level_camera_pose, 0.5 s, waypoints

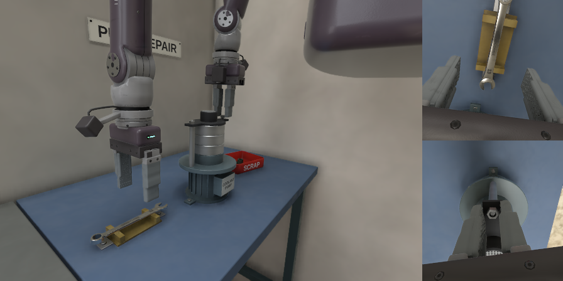R 35 58 597, -1 100 0, 88 1 -47, 21. L -138 189 393, 0 100 0, -79 0 61, 76. Base. Camera 276, 1 23 97, 100 -3 0
R509515399499600500588501453021 L465547348500600500421500561076 B500500500

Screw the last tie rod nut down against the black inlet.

R508514399499600500576500565021 L465547348500600500420500560076
